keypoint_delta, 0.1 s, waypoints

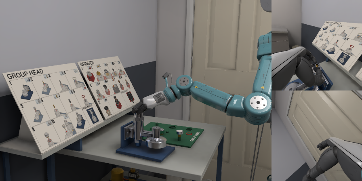R 793 122 1955, -94 1 34, 31 -32 89, 96, tips 15 -12 123, 21 106 124, 4 106 125. L 9 320 1224, -60 65 48, 63 0 78, 14, tips 17 -26 107, 17 -67 108, 7 -43 70. Base. Camera 485, 0 19 98, 100 -1 0

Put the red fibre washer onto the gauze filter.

R500500500 L500500498503499506497499499t499501500i500500500m499499503 B500500500
